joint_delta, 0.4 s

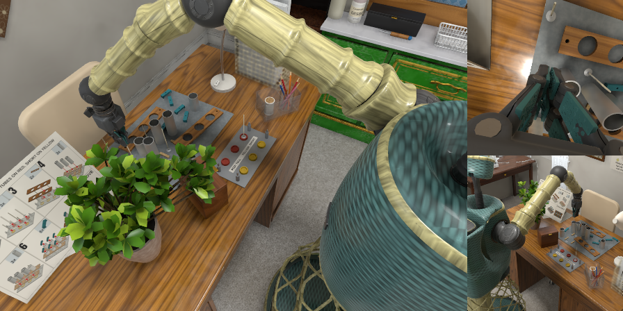R joints 120 0 7 72 -8 -48 21, 915 -169 134, 0 0 -100, -21 -98 0, 2. Torso joints 646. Base. Camera 296 335 942, 21 -56 -80, -95 -32 -3

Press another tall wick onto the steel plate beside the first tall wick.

R511500500504501493500498 B500500500
